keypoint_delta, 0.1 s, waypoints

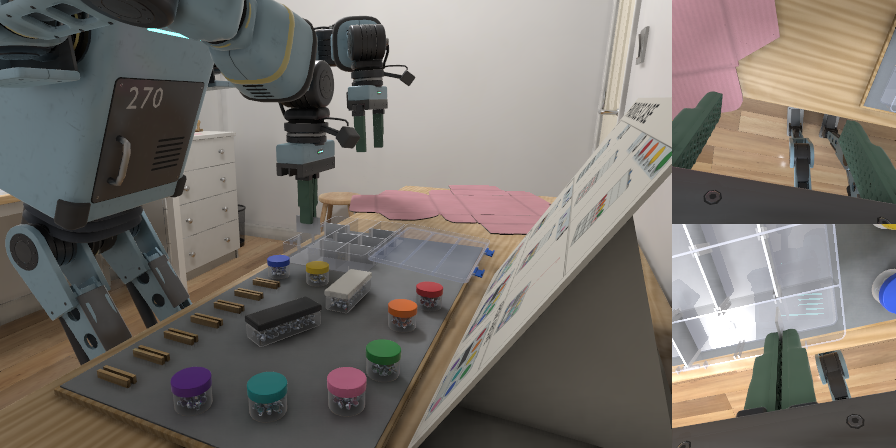R -46 187 745, 0 100 0, -44 0 -90, 1. L 74 95 1018, 5 100 -2, -44 0 -90, 90. Base. Camera 265, 0 26 97, 100 0 0

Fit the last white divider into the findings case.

R502508498498500496502500504 L499501500501500500503500500 B500500500
